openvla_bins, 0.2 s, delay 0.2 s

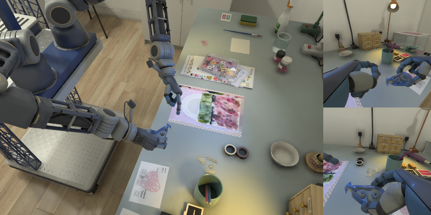R -7 107 831, 46 7 88, 73 54 -43, 36, tips 13 11 104, 20 58 105, 5 61 105, -9 36 47. L 17 -2 865, -38 92 10, -86 -39 32, 0, tips 28 -66 79, 24 -93 102, 5 -34 54, -8 -32 49. Camera 817, -1 -61 -79

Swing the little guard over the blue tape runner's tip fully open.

127 127 127 128 127 127 69 128 128 128 128 128 128 128 128 128 128 128 128 123 139 129 128 128 128 0 128 128 128 128 128 128 128 128 128 128 128 128
